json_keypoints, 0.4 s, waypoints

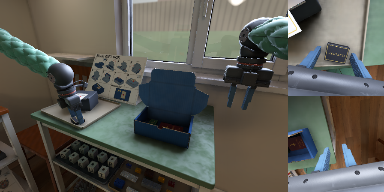R 819 -453 931, 0 1 -100, 15 -99 -1, 32. L 616 142 785, 13 -3 -99, -20 -98 0, 75. Base. Camera 306 -401 1121, 80 48 -37, 52 -85 2
{"right": {"points": [818.6, -454.0, 1051.4, 814.8, -427.8, 931.5, 822.3, -478.8, 931.2]}, "left": {"points": [600.3, 144.6, 903.9, 606.6, 95.0, 784.9, 625.4, 188.1, 785.0]}, "base": [0.0, 0.0, 0.000]}

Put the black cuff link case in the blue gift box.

{"right": {"points": [818.3, -453.0, 1051.5, 814.9, -427.1, 931.6, 822.4, -478.2, 931.5]}, "left": {"points": [600.4, 145.3, 900.8, 610.0, 111.2, 781.9, 622.4, 172.9, 781.8]}, "base": [0.0, 0.0, -0.001]}
